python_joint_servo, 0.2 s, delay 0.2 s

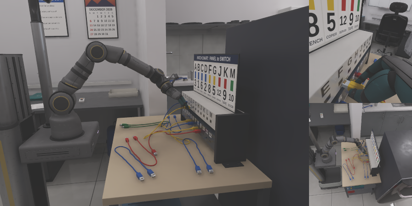R joints -8 30 6 90 114 -56 -26, 618 -13 147, 60 -3 -80, -1 -100 3, 4, tips 14 28 104, 13 50 105, 6 38 54. Torso joints 482. Base. Camera 352 -933 394, 12 97 -23, 99 -13 -3
arm.servo_j([-0.136, 0.527, 0.110, 1.571, 1.991, -0.969, -0.461])
arm.gripper.move(0.004)
arm.move_thumb(0.014, 0.028, 0.104)
arm.move_index(0.013, 0.050, 0.105)
arm.move_middle(0.006, 0.038, 0.054)
torso.move(0.482)
base.move(0.000, 0.000, 0.000)

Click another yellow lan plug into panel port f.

arm.servo_j([-0.155, 0.562, 0.083, 1.513, 2.025, -0.973, -0.488])
arm.gripper.move(0.000)
arm.move_thumb(0.015, 0.035, 0.102)
arm.move_index(0.014, 0.043, 0.103)
arm.move_middle(0.005, 0.038, 0.053)
